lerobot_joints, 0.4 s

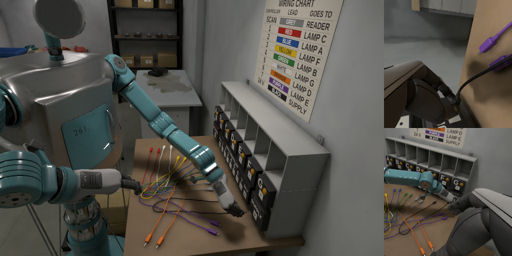R joints 69 83 -64 129 111 -46 10, 362 -199 295, -24 46 -85, 82 57 8, 96, tips 15 -12 123, 21 106 124, 4 106 125. L joints 43 10 -45 71 13 -42 -32, 641 85 68, 59 31 -74, -47 88 0, 1, tips 16 -34 124, 18 -56 126, 7 -45 62. Torso joints 356. Base. Camera 683 -536 692, -30 84 -46, 93 36 3
{"right_j1.pos": 69.0, "right_j2.pos": 82.7, "right_j3.pos": -64.4, "right_j4.pos": 128.7, "right_j5.pos": 111.1, "right_j6.pos": -45.7, "right_j7.pos": 10.4, "right_grip.pos": 100, "right_thumb_x.pos": 15.1, "right_thumb_y.pos": -12.0, "right_thumb_z.pos": 123.1, "right_index_x.pos": 21.2, "right_index_y.pos": 105.6, "right_index_z.pos": 124.2, "right_middle_x.pos": 4.1, "right_middle_y.pos": 106.3, "right_middle_z.pos": 125.3, "left_j1.pos": 42.9, "left_j2.pos": 10.5, "left_j3.pos": -44.6, "left_j4.pos": 70.8, "left_j5.pos": 13.2, "left_j6.pos": -42.4, "left_j7.pos": -32.1, "left_grip.pos": 1, "left_thumb_x.pos": 15.7, "left_thumb_y.pos": -34.4, "left_thumb_z.pos": 124.1, "left_index_x.pos": 18.2, "left_index_y.pos": -56.5, "left_index_z.pos": 126.0, "left_middle_x.pos": 6.6, "left_middle_y.pos": -45.0, "left_middle_z.pos": 62.5, "t1.pos": 356.4, "forward.pos": 0.0, "left.pos": 0.0, "turn_left.pos": 0.0}

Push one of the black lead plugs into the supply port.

{"right_j1.pos": 69.0, "right_j2.pos": 82.8, "right_j3.pos": -64.4, "right_j4.pos": 128.7, "right_j5.pos": 111.3, "right_j6.pos": -45.7, "right_j7.pos": 10.2, "right_grip.pos": 100, "right_thumb_x.pos": 15.0, "right_thumb_y.pos": -12.0, "right_thumb_z.pos": 123.1, "right_index_x.pos": 21.2, "right_index_y.pos": 105.6, "right_index_z.pos": 124.3, "right_middle_x.pos": 4.0, "right_middle_y.pos": 106.3, "right_middle_z.pos": 125.3, "left_j1.pos": 45.5, "left_j2.pos": 7.5, "left_j3.pos": -44.5, "left_j4.pos": 62.9, "left_j5.pos": 12.5, "left_j6.pos": -39.1, "left_j7.pos": -32.2, "left_grip.pos": 0, "left_thumb_x.pos": 17.6, "left_thumb_y.pos": -49.8, "left_thumb_z.pos": 118.9, "left_index_x.pos": 19.3, "left_index_y.pos": -40.0, "left_index_z.pos": 119.5, "left_middle_x.pos": 6.6, "left_middle_y.pos": -45.0, "left_middle_z.pos": 62.4, "t1.pos": 356.4, "forward.pos": 0.0, "left.pos": 0.0, "turn_left.pos": 0.0}
